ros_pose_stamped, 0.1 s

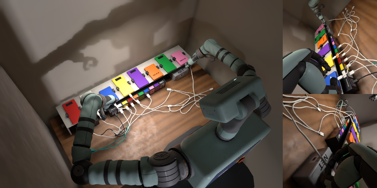R 537 -382 896, 31 0 -95, 0 100 0, 0, tips 16 32 89, 16 44 91, 5 38 53. L 470 228 1044, 9 2 -100, -26 97 0, 9, tips 15 -24 90, 14 -55 92, 5 -36 62. Base. Camera -86 446 2074, 44 -32 -84, -56 -83 2
right_pose: {position: {x: 0.5371, y: -0.3817, z: 0.8963}, orientation: {x: 0.000, y: 0.987, z: -0.002, w: 0.158}}
right_gripper: {position: 0.0000}
right_thumb: {thumb_x: 0.0158, thumb_y: 0.0323, thumb_z: 0.0892}
right_index: {index_x: 0.0163, index_y: 0.0441, index_z: 0.0911}
right_middle: {middle_x: 0.0054, middle_y: 0.0377, middle_z: 0.0530}
left_pose: {position: {x: 0.4704, y: 0.2277, z: 1.0438}, orientation: {x: -0.129, y: 0.991, z: 0.004, w: 0.045}}
left_gripper: {position: 0.0094}
left_thumb: {thumb_x: 0.0146, thumb_y: -0.0237, thumb_z: 0.0904}
left_index: {index_x: 0.0144, index_y: -0.0552, index_z: 0.0918}
left_middle: {middle_x: 0.0055, middle_y: -0.0362, middle_z: 0.0625}
base: {forward: 0.0000, left: 0.0000, turn_left: 0.000}

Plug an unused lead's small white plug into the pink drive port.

right_pose: {position: {x: 0.5454, y: -0.3831, z: 0.8967}, orientation: {x: 0.001, y: 0.988, z: -0.001, w: 0.158}}
right_thumb: {thumb_x: 0.0177, thumb_y: 0.0505, thumb_z: 0.0773}
right_index: {index_x: 0.0200, index_y: 0.0251, index_z: 0.0770}
right_middle: {middle_x: 0.0054, middle_y: 0.0377, middle_z: 0.0529}
left_pose: {position: {x: 0.4720, y: 0.2276, z: 1.0430}, orientation: {x: -0.129, y: 0.991, z: 0.004, w: 0.044}}
left_gripper: {position: 0.0092}
left_thumb: {thumb_x: 0.0146, thumb_y: -0.0233, thumb_z: 0.0907}
left_index: {index_x: 0.0142, index_y: -0.0549, index_z: 0.0917}
left_middle: {middle_x: 0.0055, middle_y: -0.0362, middle_z: 0.0627}
base: {forward: -0.0001, left: 0.0000, turn_left: 0.000}
